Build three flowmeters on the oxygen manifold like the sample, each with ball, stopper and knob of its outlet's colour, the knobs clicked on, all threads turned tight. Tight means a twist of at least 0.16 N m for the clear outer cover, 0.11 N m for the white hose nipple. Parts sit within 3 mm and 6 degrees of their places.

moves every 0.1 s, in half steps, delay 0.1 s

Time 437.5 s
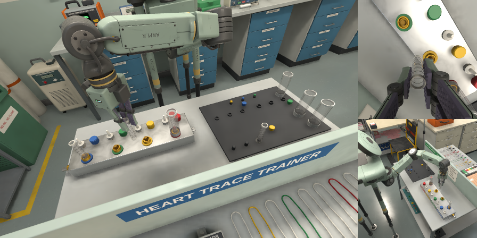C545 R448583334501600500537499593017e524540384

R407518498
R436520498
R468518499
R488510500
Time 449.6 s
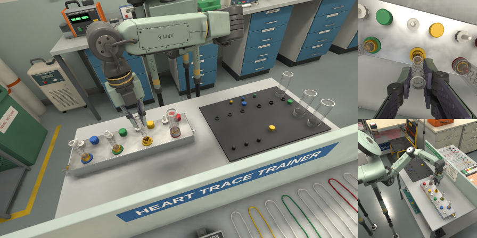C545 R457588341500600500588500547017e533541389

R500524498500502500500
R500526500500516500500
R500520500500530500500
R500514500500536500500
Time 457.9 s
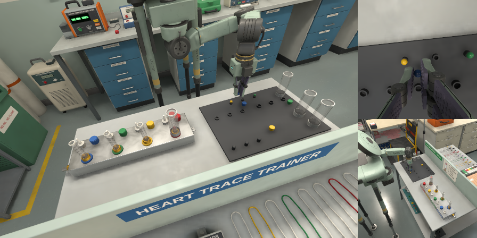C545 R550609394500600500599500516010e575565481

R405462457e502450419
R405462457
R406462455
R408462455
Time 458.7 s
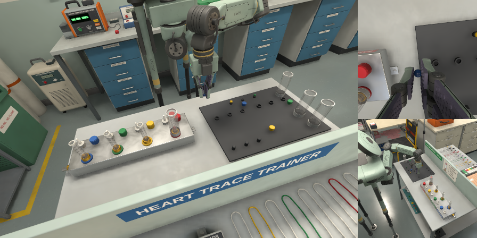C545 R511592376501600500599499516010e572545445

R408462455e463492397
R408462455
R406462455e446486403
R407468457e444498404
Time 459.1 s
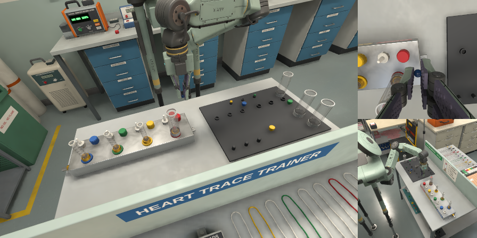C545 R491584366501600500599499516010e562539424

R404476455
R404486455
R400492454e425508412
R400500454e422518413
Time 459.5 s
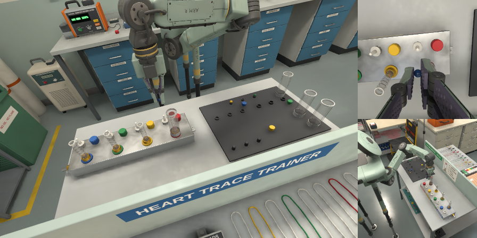C545 R471580357501600500599499516010e549536405

R398504452e416508426
R400502452e410494442
R402502455e411496450
R404502453e408498455
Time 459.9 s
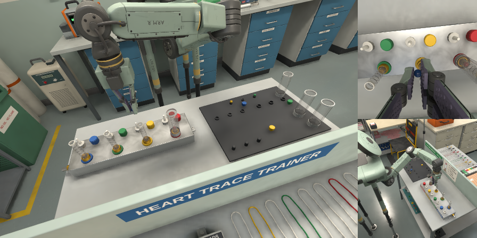C545 R452580349501600501599499516010e530538389

R402502453e403500459
R400502452e398504464
R402502453
R400504450
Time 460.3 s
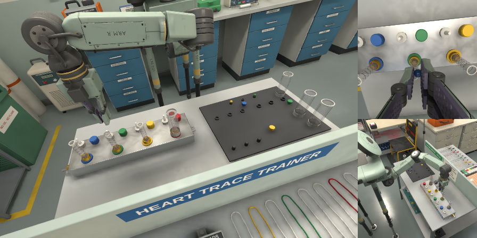C545 R432580339501600501599499516010e509538380

R404504453
R413508458
R427512464
R452516472
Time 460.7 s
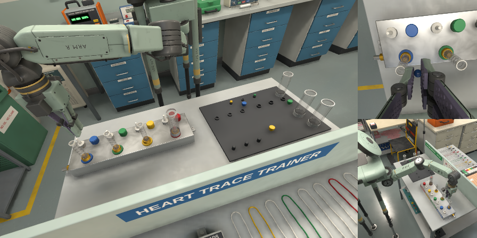C545 R410581329501600501599499516010e486541376

R474514482
R491508491
hold
hold
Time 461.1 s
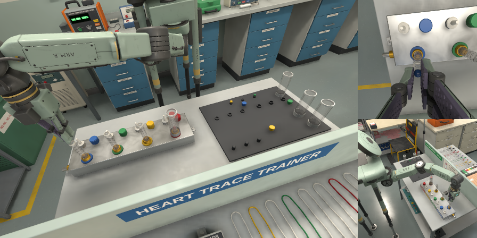C545 R404584326500600500599500516010e476544376

R502500498
hold
hold
R500510498
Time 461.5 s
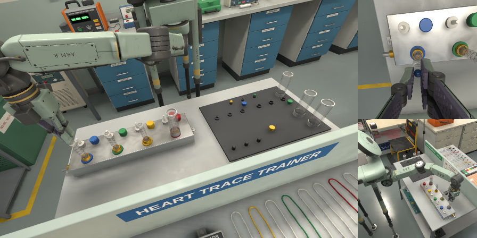C545 R404584326500600500599500516010e477544376

R502520498
R502522498
R500516500
R500508500
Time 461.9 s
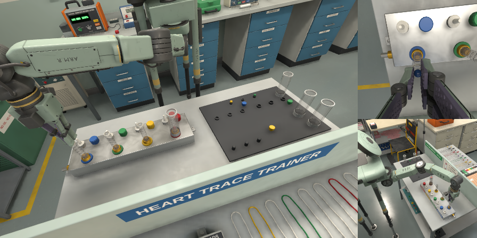C545 R404587326500600500599500516010e478545375

hold
hold
hold
R500500500500500500511
hold
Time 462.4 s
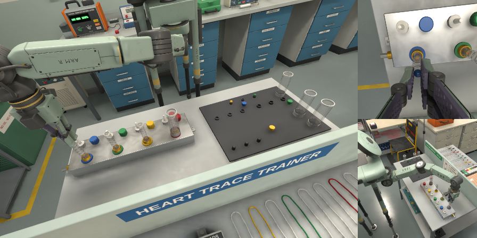C545 R404588326500600500599500516010e478546375

hold
hold
hold
hold
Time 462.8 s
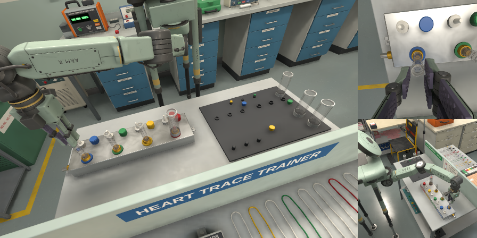C545 R404588326500600500599500516021e478546375

hold
hold
hold
hold
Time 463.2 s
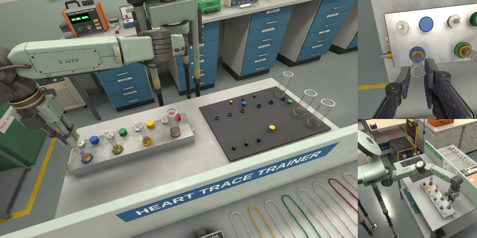C545 R404588326500600500599500516021e478546375

hold
hold
hold
R502498500
R508492503
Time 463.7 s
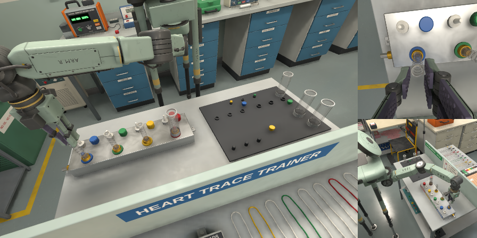C545 R404588326500600500599500516021e478546375

R519486509500500500504
R543484521
R568484531
R589486538
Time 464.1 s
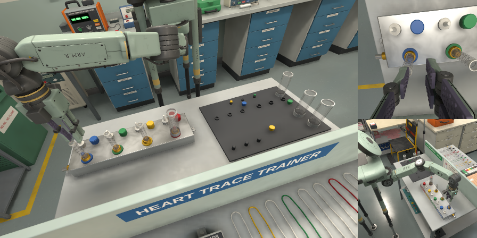C545 R411585329500600499599500516025e484544375

R601488544
R606492549
R608492549e614484536
R604492548e605486540
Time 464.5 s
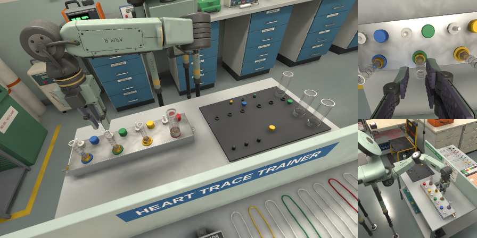C545 R431583338500600499599500516025e507540378

R608492549e604490546
R606494549e598498549
R608494549e596502557
R606492549e592506561
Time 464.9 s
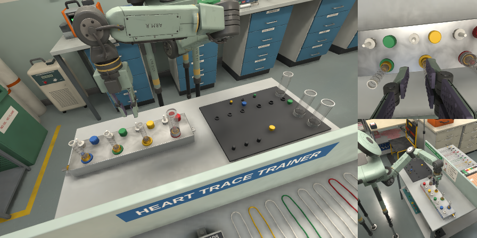C545 R453582348500600499599500516025e529538388

R606492547e587508566
R606496547
R604502548
R606510549
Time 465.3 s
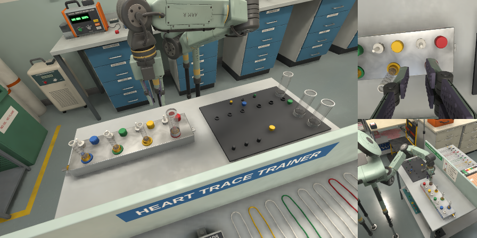C545 R475580358500600499599500516025e548540402

R606516547
R604522546
R604528546e560522600
R604530546e549508613
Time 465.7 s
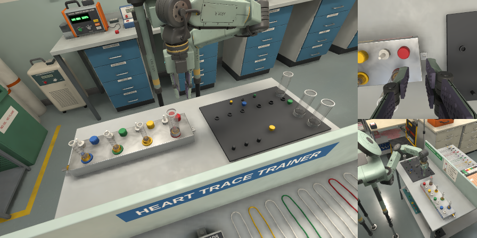C545 R497584367500600499599500516025e564547419

R604528546e543512614
R602528546e531508614
R602530546e523512611
R600528546e514508609
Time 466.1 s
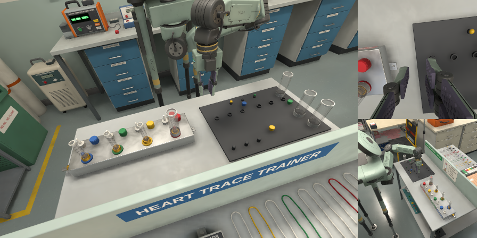C545 R519590377500600499599500516025e573550443

R600526546e506510606
R602528546e503520600
R602528546e501534587
R602528546e496532580
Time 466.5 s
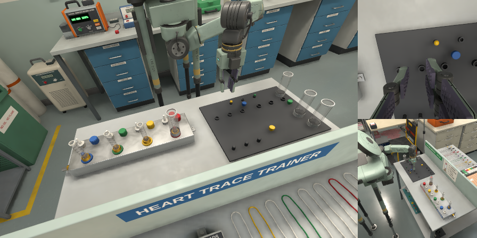C545 R540596387500600499599501516025e575554466

R602530546e485508583
R600528546e483504574
R598528545e484514562
R591532540e490530551
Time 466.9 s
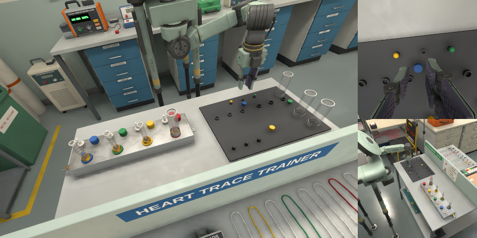C545 R558601395500600500599501516025e573558483

R574534532
R551532522
R526524512
R510512503
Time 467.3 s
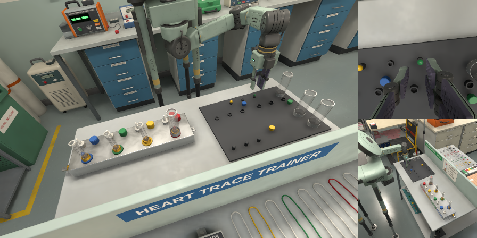C545 R575609403499600500599501516025e572564492

R502504500
hold
hold
R498520498
R498538498
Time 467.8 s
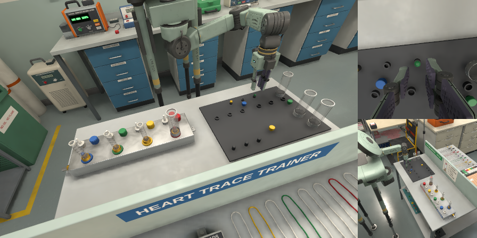C545 R575610403500600500599500516025e572565492

R498546500
R500536500
R500526500
R500516500
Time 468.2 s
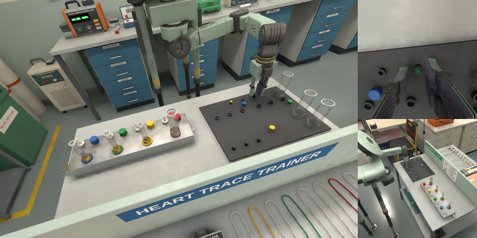C545 R575618403500600500599500516025e572569492

R500508500
hold
R500500500
R500500500500500500484
hold
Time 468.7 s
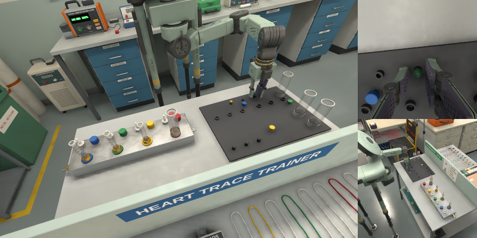C545 R575620403500600500599500516025e572570493

hold
hold
hold
hold
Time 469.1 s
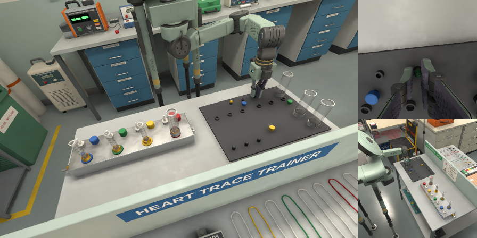C545 R575620403500600500599500516010e572570493

R500500500500500500497
hold
hold
hold
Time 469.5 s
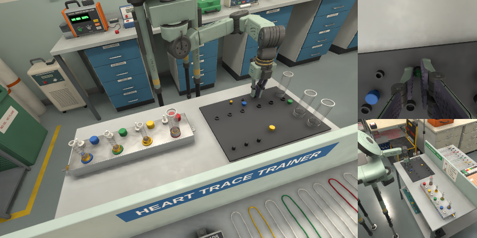C545 R575620403500600500599500516010e572570493

hold
R498486500
R490470497
R474456488
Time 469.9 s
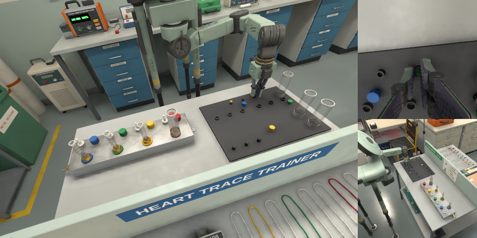C545 R575618403500600500599500516009e572570493

R451450476
R427452464
R412458456
R404462453
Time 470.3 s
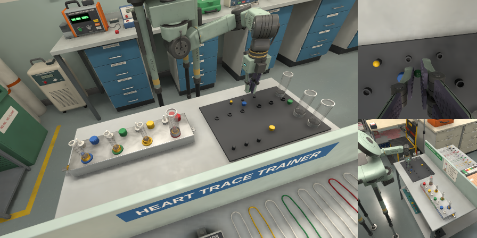C545 R563609397500600500599500516009e573563487

R402464453
R400464452e504454424
R402464453e498452421
R402464453e494454418
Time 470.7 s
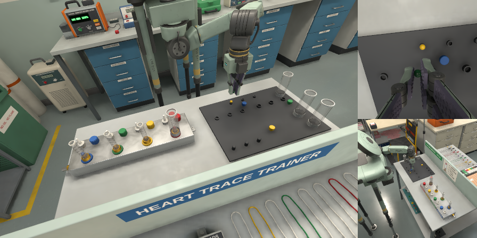C545 R542601387501600500599499516009e575555472

R398462450e490454409
R402462451e482454408
R400462452e474454407
R400464452e475474399
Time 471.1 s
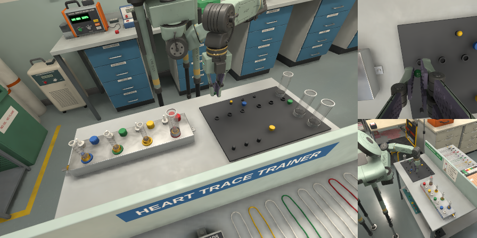C545 R522593377501600500599499516009e572544453

R400462452e474490393
R402462451e464488393
R402464451e458496392
R402468453e449492397
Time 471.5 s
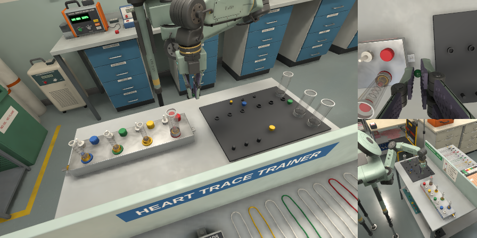C545 R501585367501600500599499516009e566539431

R398474452e440486404
R396482450e435500399
R396492450e432508405
R396500450
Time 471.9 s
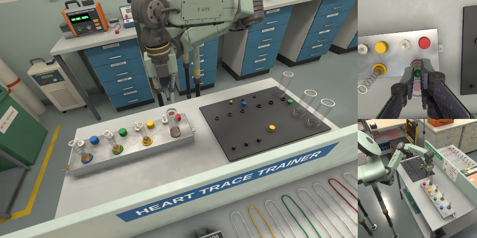C545 R479580357500600500599500516009e553538410

R396502450
R394502449
R397504448
R395504447
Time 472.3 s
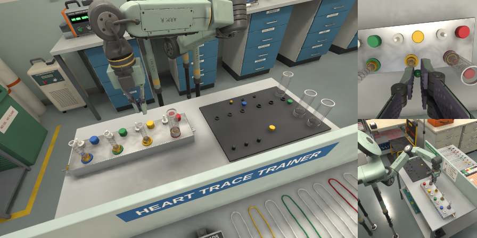C545 R457580346501600501599499516009e536537393

R400504450
R406508453
R421514460
R446516471
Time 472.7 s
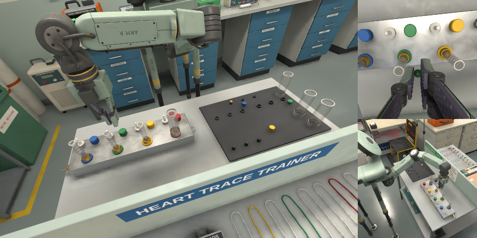C545 R439581337501600501599499516009e515538382

R472516484
R489510492
hold
hold
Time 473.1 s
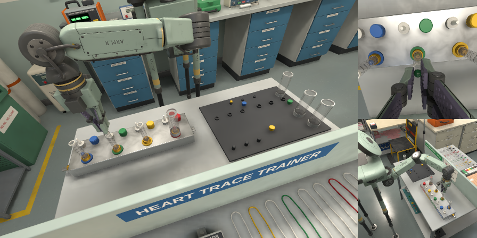C545 R430584333500600500599500516009e507540378

hold
hold
R502510498
R502520498
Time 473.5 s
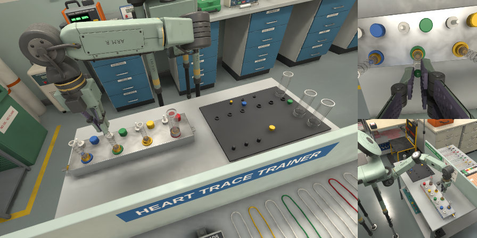C545 R431584333500600500599500516009e507540379

R502522498
R500516500
R500508500
hold
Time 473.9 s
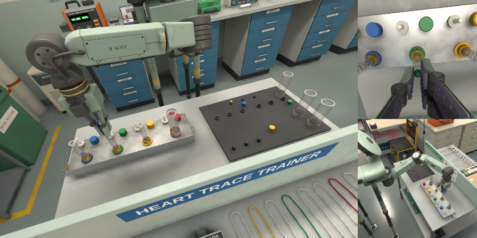C545 R431588333500600500599500516009e508542378

hold
hold
R500500500500500500511
hold
hold
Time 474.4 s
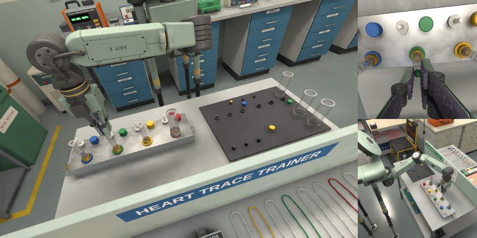C545 R431588333500600500599500516011e508542378

hold
hold
hold
hold
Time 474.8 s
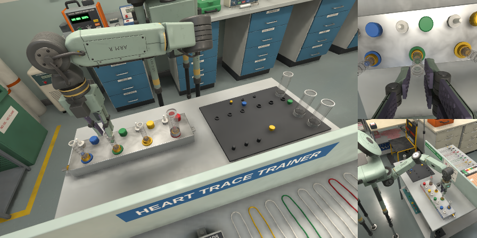C545 R431588333500600500599500516021e508542378

hold
hold
hold
hold
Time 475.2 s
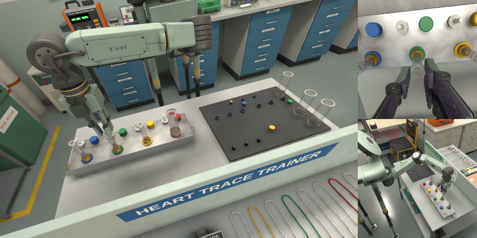C545 R431588333500600500599500516021e508542378

hold
hold
hold
R506494503
R517486509500500500504
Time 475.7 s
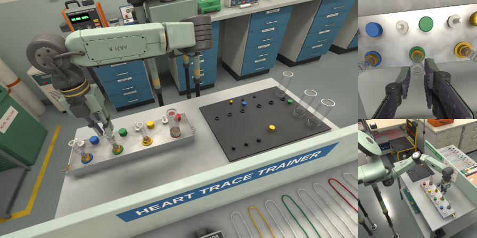C545 R431588333500600500599500516021e508542378

R539480522
R562478534e562480530
R582482543e583480541
R590486548e591504538
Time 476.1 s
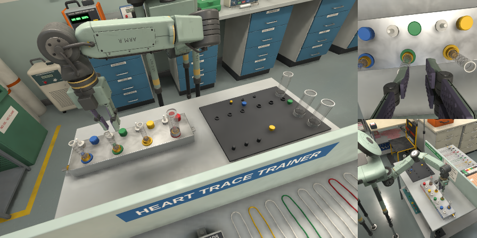C545 R439584337500600499599500516025e516539382

R597488551e596524537
R597488551
R599488552
R597490551
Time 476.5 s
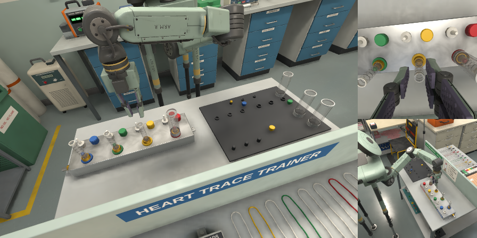C545 R456582346500600499599500516025e536541391

R597494551
R597500551e575502578
R597510551e572508584
R595520551e568522581
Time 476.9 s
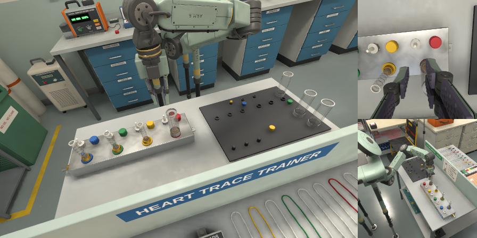C545 R476580357500600499599501516025e553543405

R594530549e565538579
R594536549e559530590
R593538551e552524599
R591538550e542506612
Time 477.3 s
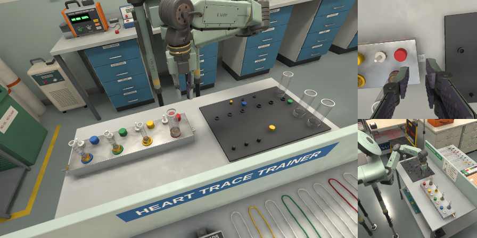C545 R496585367500600499599500516025e567549423

R594540549e535514613
R592538548e525510615
R592536548e517510614
R594538549e512522607
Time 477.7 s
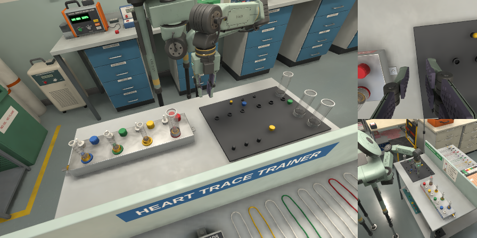C545 R515593378500600499599500516025e574552447

R590538548e509538597
R590540548
R580540545
R565540536
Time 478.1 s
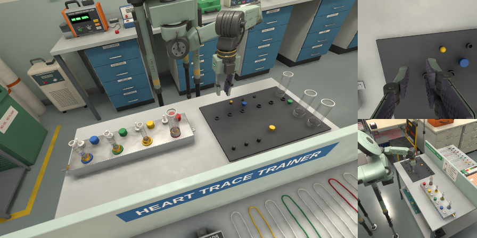C545 R536602389500600499599500516025e576559469

R541534522
R523526512
R510514503
hold
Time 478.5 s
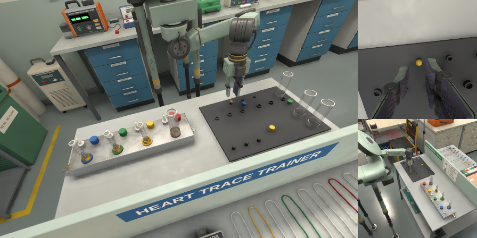C545 R546609395500600500599500516025e576566479

hold
hold
R498518500
R498538498
